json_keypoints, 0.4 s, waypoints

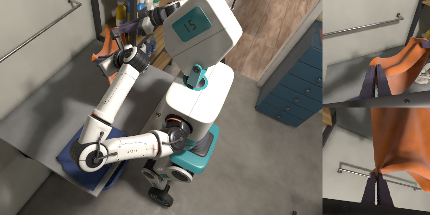R 467 -67 572, 80 26 -54, -33 94 -4, 6. L 427 132 574, 75 -22 -62, -23 -97 7, 6. Base. Camera 3 602 1201, 16 -53 -83, -88 -45 12
{"right": {"points": [370.1, -98.0, 636.0, 470.7, -79.1, 572.1, 462.3, -54.8, 571.1]}, "left": {"points": [336.6, 159.1, 648.3, 423.8, 119.4, 574.8, 429.9, 144.9, 573.0]}, "base": [0.0, 0.0, 0.000]}

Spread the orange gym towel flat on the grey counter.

{"right": {"points": [350.7, -98.9, 675.7, 454.6, -88.5, 615.1, 448.1, -62.1, 614.4]}, "left": {"points": [337.0, 155.1, 682.9, 429.0, 112.6, 617.4, 436.4, 139.1, 616.3]}, "base": [0.0, 0.0, -0.001]}
